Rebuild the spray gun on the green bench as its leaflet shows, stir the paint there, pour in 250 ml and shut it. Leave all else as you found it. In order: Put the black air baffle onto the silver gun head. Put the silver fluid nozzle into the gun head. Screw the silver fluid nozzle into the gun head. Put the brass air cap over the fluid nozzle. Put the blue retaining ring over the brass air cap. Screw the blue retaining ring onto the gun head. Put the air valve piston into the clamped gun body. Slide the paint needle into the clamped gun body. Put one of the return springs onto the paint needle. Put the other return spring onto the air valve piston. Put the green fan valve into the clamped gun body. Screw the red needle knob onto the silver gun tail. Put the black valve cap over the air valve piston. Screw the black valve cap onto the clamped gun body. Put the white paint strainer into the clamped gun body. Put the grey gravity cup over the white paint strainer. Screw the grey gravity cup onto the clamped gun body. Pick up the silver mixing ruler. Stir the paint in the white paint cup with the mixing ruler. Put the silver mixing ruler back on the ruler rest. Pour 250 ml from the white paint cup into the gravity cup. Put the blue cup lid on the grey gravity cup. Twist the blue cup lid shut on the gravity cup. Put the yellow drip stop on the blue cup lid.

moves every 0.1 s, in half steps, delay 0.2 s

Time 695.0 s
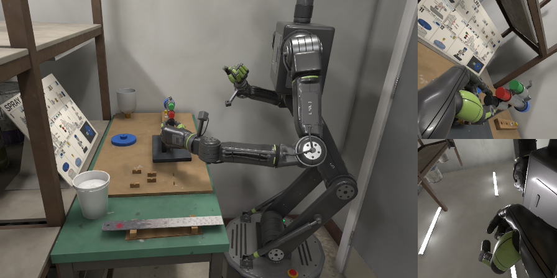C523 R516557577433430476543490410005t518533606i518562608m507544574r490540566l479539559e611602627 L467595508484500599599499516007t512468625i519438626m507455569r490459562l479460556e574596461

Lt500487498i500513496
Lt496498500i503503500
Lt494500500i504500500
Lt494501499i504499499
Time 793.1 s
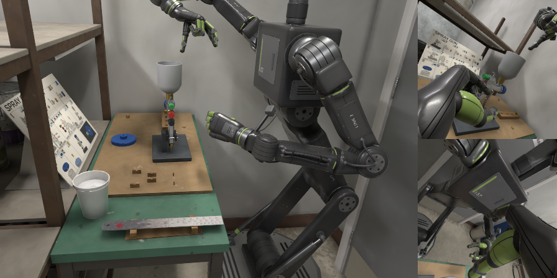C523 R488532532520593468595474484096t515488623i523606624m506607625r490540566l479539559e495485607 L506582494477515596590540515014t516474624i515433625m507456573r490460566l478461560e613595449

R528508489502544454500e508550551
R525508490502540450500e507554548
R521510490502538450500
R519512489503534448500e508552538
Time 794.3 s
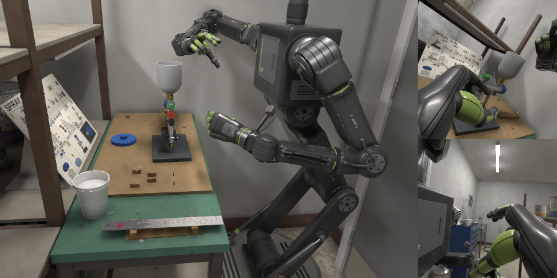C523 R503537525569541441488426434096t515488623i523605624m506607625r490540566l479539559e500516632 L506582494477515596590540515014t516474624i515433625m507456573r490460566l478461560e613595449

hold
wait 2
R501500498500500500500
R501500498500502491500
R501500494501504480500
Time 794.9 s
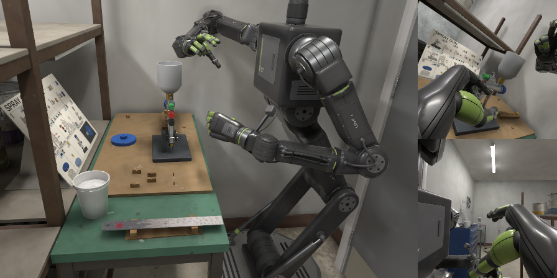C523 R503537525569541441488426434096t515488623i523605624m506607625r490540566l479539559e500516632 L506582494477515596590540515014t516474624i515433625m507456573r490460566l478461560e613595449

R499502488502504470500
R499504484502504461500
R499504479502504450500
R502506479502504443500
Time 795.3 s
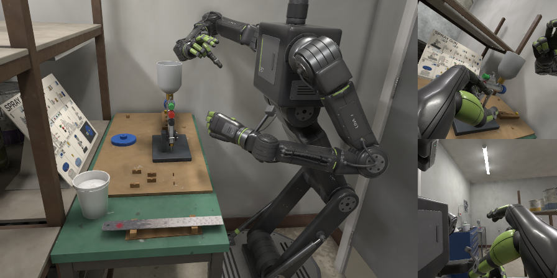C523 R504537524572535440480428434096t515488623i523605624m506607625r490540566l479539559e500518632 L506582494477515596590540515014t516474624i515433625m507456573r490460566l478461560e613595449

R503508479500502442500
R504510484498500441500e481530484
R504512488498496441500
R506514492496494440500
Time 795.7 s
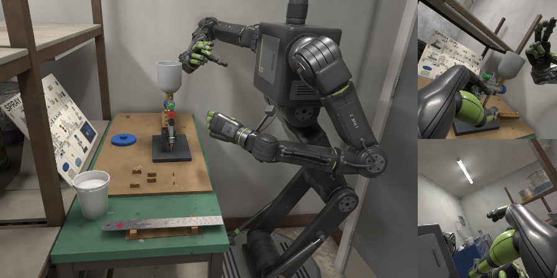C523 R504538520578506438453442434096t515488623i523605624m506607625r490540566l479539559e496525629 L506582494477515596590540515014t516474624i515433625m507456573r490460566l478461560e613595449

R507516499493492441500e492550489
R508516502493490441500e500556496
R510516507493486443500
R510516512490484444500
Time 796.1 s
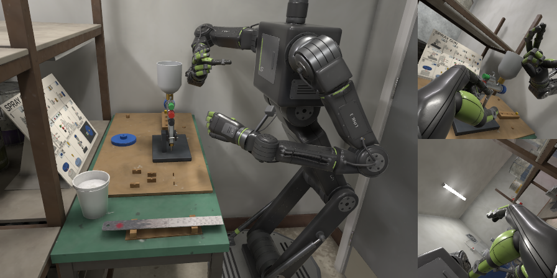C523 R504540518574465442433469433096t515488623i523605624m506607625r490540566l479539559e493533626 L506582494477515596590540515014t516474624i515433625m507456573r490460566l478461560e613595449

R510520516490482444500
R511518519489482445500e511544501
R511518523487482449500e514544503
R512518526485480453500e511536501
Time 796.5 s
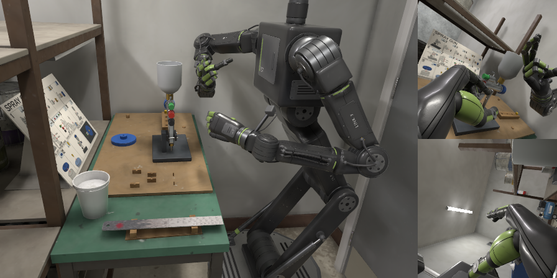C523 R506542521558433453433494426096t515488623i523605624m506607625r490540566l479539559e493543625 L506582494477515596590540515014t516474624i515433625m507456573r490460566l478461560e613595449

R509514522486482460500e513532502
R507510517489486468500e515528505
R505506512493488479500e513520504
R504502504495490484500
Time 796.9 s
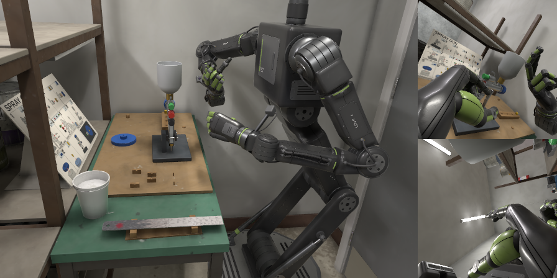C523 R507545527536413467444508417096t515488623i523605624m506607625r490540566l479539559e496551625 L506582494477515596590540515014t516474624i515433625m507456573r490460566l478461560e613595449

R502500501
hold
R498500499500500500500
hold
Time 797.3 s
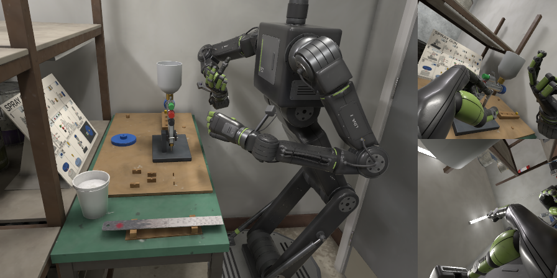C523 R508546529526407473451512413096t515488623i523605624m506607625r490540566l479539559e498554626 L506582494477515596590540515014t516474624i515433625m507456573r490460566l478461560e613595449

hold
Lt499504501i499494501
Lt499515502i499482502
Lt499528501i499470500
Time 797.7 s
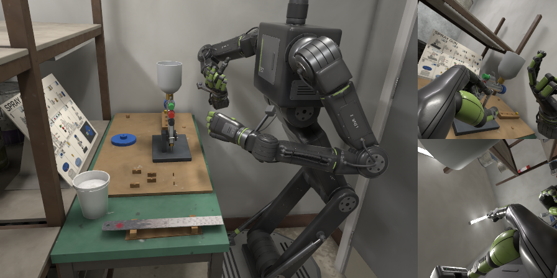C523 R507546529526407473451512413096t515488623i523605624m506607625r490540566l479539559e498554626 L506582494477515596590540515014t516474624i515433626m507456573r490460566l478461560e613595449

Lt500532498i501470497
Lt500524497i501480496m500500501
Lt501512497
hold
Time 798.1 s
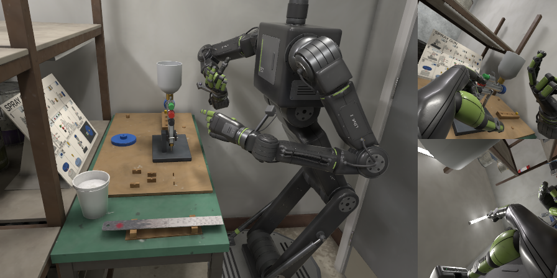C523 R507546529526407473451512413096t515488623i523605624m506607625r490540566l479539559e498554626 L506582494477515596590540515062t515505625i515400625m507456574r490460566l478461560e613595449

hold
hold
hold
hold
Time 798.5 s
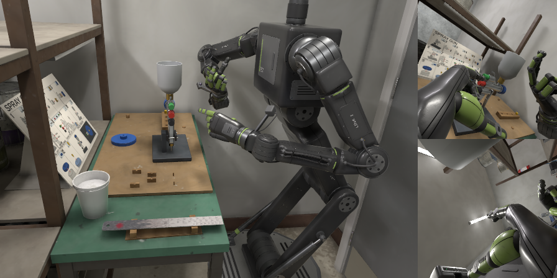C523 R507546529526407473451512413096t515488623i523605624m506607625r490540566l479539559e498554626 L506582494477515596590540515071t515512623i515394624m507456574r490460566l478461560e613595449

hold
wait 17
L485510504498496495500t500489502i500510502
L468524506495490491500t500484500i500517498
L446538500494484486500t500484497i500516497
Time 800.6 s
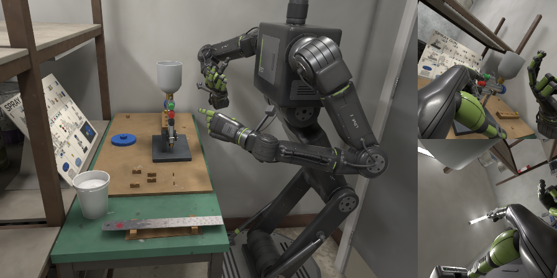C523 R507546529526407473451512413096t515488623i523605624m506607625r490540566l479539559e498554626 L506582494477516596591539516071t515512623i515395624m507456574r490460566l478461560e613595449

L432546489493480479500t499488492i500513488e458522499
L423548462487472471500t500487484i501511485e456524512
L424544433484464465500t501489493i500504498m500500499e455526523
L433534409482460460500t500488497i501510497m500500497r500500498l501500498e457524523
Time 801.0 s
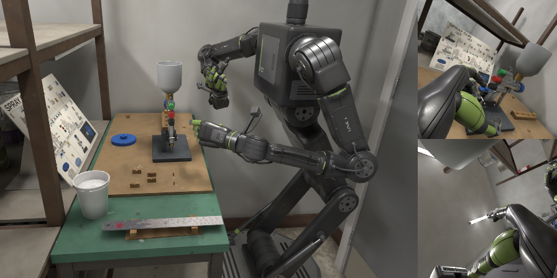C523 R507546529526407473451512413096t515488623i523605624m506607625r490540566l479539559e498554626 L493591493468524592592529525039t515491618i515418617m507456574r490460566l478461560e606599449

L448526394483456458500t500499495i501501495m499500500r499500500l501500500e455518505
L460516387481454457500t500496498i501507496m500500499r500500499l500500499e450516498
L469512387482454455500t501488496i502511496m500500497r500499498l500499498e441514484
L475508392482454455500t500503498i500497499m500500501r500500501l500500501e428514482
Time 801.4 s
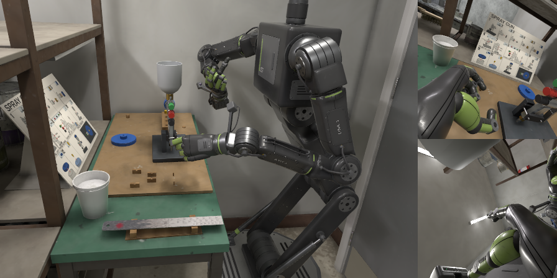C523 R507546529526407473451512413096t515488623i523605624m506607625r490540566l479539559e498554626 L480598476454543578588510546024t516480611i516426611m506456573r490460565l479461559e596603451

L481506399481456457500
L483508407481456457500
L487508413480456454500
L488510420480456454500
